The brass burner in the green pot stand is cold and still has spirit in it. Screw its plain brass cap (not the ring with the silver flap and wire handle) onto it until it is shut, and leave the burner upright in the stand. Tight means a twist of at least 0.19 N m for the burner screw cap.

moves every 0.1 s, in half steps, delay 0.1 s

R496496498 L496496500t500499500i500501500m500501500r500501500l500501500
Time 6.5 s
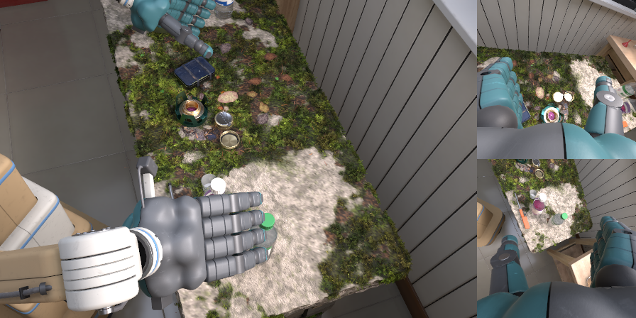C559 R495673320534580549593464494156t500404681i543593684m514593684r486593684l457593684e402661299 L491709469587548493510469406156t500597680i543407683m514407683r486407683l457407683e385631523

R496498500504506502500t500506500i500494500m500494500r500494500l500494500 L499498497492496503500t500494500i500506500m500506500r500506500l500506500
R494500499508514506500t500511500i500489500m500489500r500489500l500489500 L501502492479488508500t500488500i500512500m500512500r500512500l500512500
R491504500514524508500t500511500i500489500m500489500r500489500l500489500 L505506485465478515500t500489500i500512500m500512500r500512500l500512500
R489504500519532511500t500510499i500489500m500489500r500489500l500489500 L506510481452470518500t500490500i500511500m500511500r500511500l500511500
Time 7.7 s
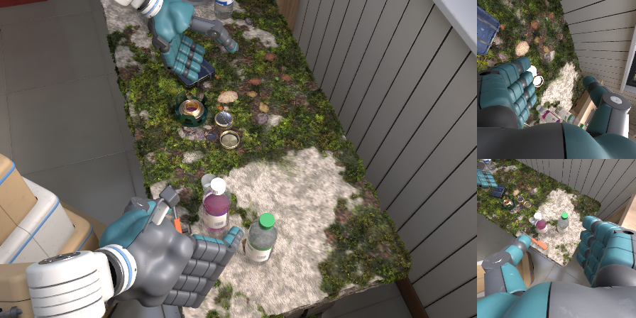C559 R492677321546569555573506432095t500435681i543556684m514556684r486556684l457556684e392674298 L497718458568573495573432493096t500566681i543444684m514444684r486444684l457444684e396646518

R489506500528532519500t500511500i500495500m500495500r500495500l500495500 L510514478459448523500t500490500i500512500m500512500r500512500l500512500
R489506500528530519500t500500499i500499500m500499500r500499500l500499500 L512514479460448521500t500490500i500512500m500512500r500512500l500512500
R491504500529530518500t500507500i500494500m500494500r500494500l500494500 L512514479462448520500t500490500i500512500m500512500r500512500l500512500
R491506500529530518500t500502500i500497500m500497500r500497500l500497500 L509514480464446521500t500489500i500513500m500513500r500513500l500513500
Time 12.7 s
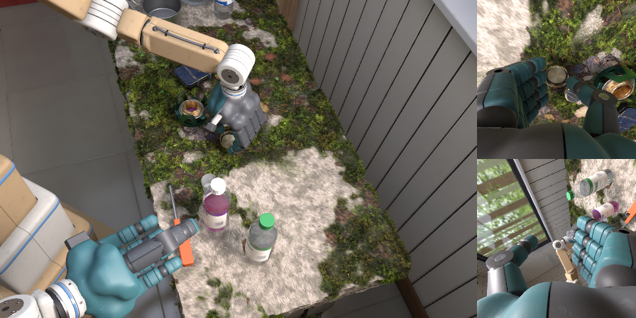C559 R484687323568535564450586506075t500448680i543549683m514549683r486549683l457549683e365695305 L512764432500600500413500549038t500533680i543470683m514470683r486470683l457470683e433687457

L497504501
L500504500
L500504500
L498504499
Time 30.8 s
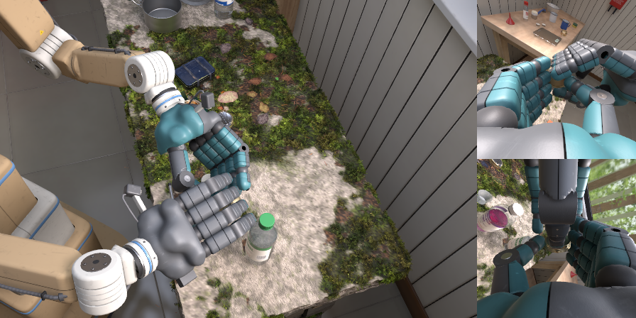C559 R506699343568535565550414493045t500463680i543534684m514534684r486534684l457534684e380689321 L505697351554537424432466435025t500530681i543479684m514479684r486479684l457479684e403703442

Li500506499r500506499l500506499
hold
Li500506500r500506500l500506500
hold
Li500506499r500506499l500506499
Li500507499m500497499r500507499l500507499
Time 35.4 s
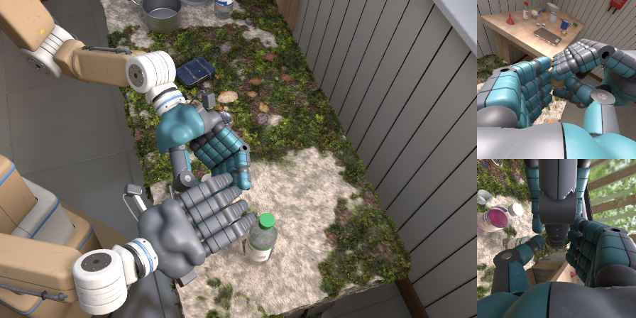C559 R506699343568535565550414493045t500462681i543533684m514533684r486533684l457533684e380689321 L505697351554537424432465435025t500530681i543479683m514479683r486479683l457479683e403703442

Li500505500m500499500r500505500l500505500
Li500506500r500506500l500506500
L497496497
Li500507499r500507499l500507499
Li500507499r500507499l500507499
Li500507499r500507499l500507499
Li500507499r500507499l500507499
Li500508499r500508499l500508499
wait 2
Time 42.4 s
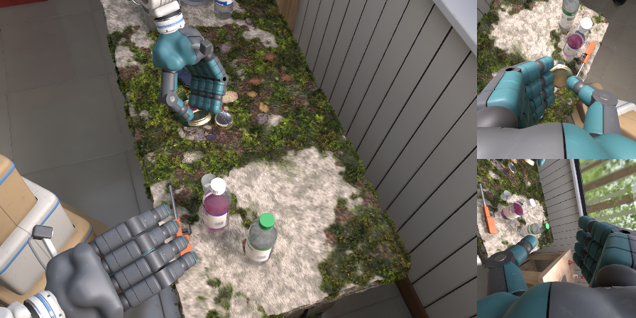C559 R478685318568535564550414493079t500446681i543551684m514551684r486551684l457551684e361695299 L491714418529586459428491431024t500535681i543485684m514485684r486485684l457485684e413663505

L477536619538512522500
L476536621539512524500
L478544611538512524500
L484556594534512522500
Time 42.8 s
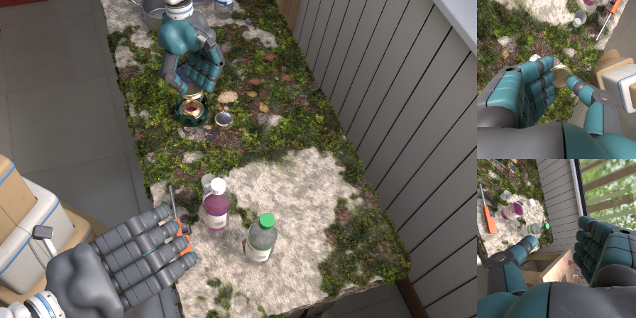C559 R478685318568535564550414493079t500446681i543551684m514551684r486551684l457551684e361695299 L486724448510599486422499437024t500535681i543485684m514485684r486485684l457485684e414655509

L488566565526508516500
L492568532
L494550508
L494522499
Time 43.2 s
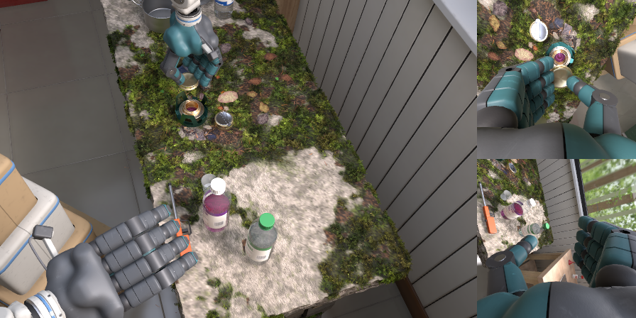C559 R478685318568535564550414493079t500446681i543551684m514551684r486551684l457551684e361695299 L484737460500600499419499441024t500535681i543485684m514485684r486485684l457485684e413665503

hold
hold
hold
hold
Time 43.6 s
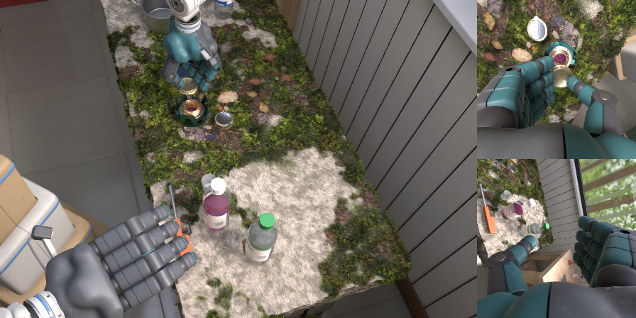C559 R478685318568535564550414493079t500446681i543551684m514551684r486551684l457551684e361695299 L484740460500600500419500441024t500535681i543485684m514485684r486485684l457485684e411668502

hold
L500496500
hold
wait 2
L500510491
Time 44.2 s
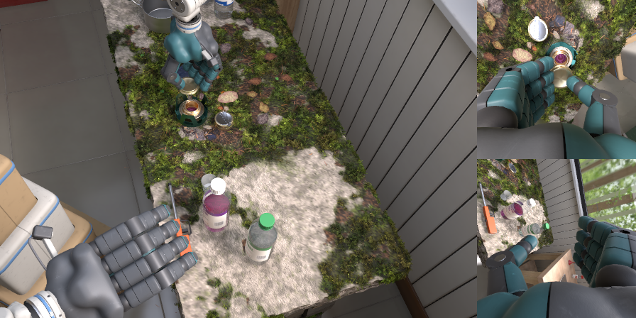C559 R478685318568535564550414493079t500446681i543551684m514551684r486551684l457551684e361695299 L484740460500600500419500441024t500535681i543485684m514485684r486485684l457485684e412668501

L505526485500498500500
L507542479502496501500
L507550479502494501500
L502548486
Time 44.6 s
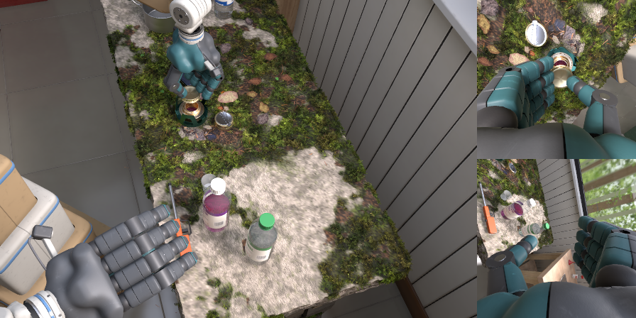C559 R478685318568535564550414493079t500446681i543551684m514551684r486551684l457551684e361695299 L485748457499600500421500439024t500535681i543485684m514485684r486485684l457485684e412675496

L498538495501496498500
L497518501
hold
hold
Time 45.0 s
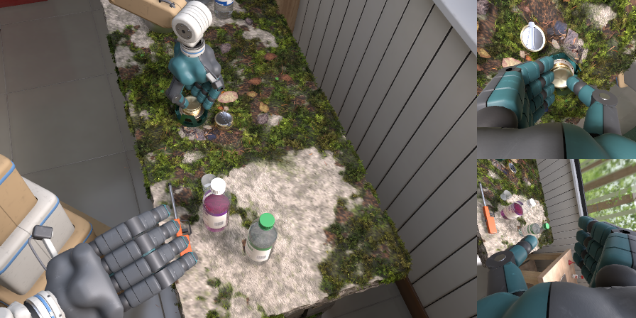C559 R478685318568535564550414493079t500446681i543551684m514551684r486551684l457551684e361695299 L486755456500600500422500437024t500535681i543485684m514485684r486485684l457485684e410681490

hold
hold
L498498499
L496500498
L496502498
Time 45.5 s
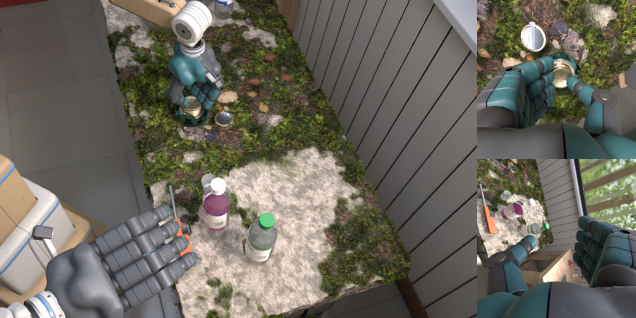C559 R478685318568535564550414493079t500446681i543551684m514551684r486551684l457551684e361695299 L486755456500600501422500437024t500535681i543485684m514485684r486485684l457485684e410681490

hold
L498500499
L498502499
hold
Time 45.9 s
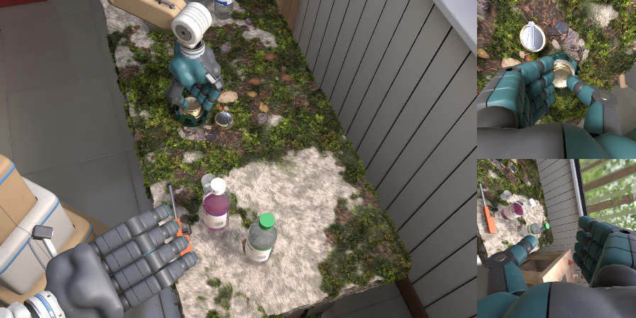C559 R478685318568535564550414493079t500446681i543551684m514551684r486551684l457551684e361695299 L486756456500600501422500437024t500535681i543485684m514485684r486485684l457485684e410682489

L496500498
L496502498
L497502501
L497502501
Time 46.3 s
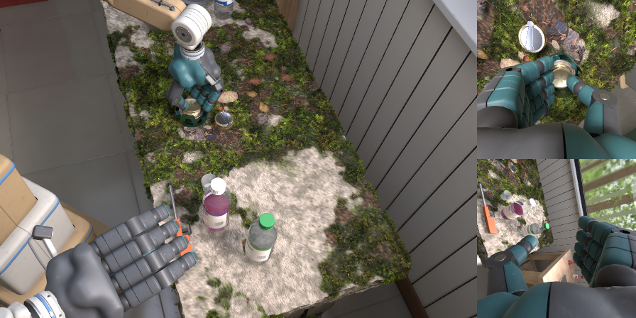C559 R478685318568535564550414493079t500446681i543551684m514551684r486551684l457551684e361695299 L486758456500600501422500437024t500535681i543485684m514485684r486485684l457485684e410682488

hold
hold
L498502499
hold
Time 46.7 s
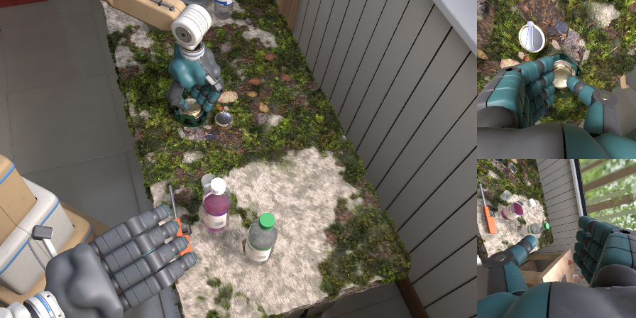C559 R478685318568535564550414493079t500446681i543551684m514551684r486551684l457551684e361695299 L486758456500600500422500437024t500535681i543485684m514485684r486485684l457485684e410682488

hold
L498500499
hold
hold
L496500498500502500500
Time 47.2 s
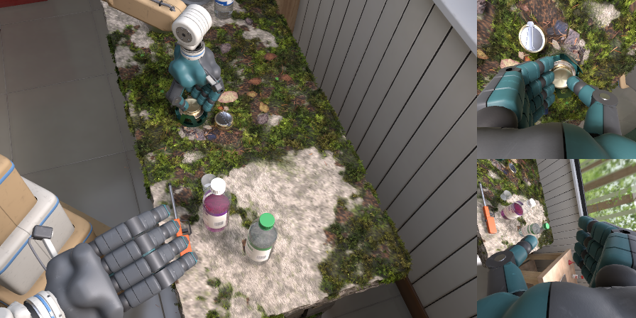C559 R478685318568535564550414493079t500446681i543551684m514551684r486551684l457551684e361695299 L486758456500600501422500437024t500535681i543485684m514485684r486485684l457485684e410682488

L496500498500514500500
L499500497500528500500
L499500497500536500500
L497500497500536500500
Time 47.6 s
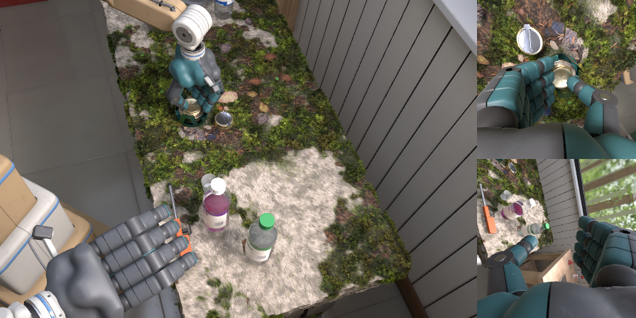C559 R478685318568535564550414493079t500446681i543551684m514551684r486551684l457551684e361695299 L486758456500600501416500446024t500535681i543485684m514485684r486485684l457485684e410682488

L497502497500536500500
L497500497500536500500
L496500498500536500500
L496502498500536500500
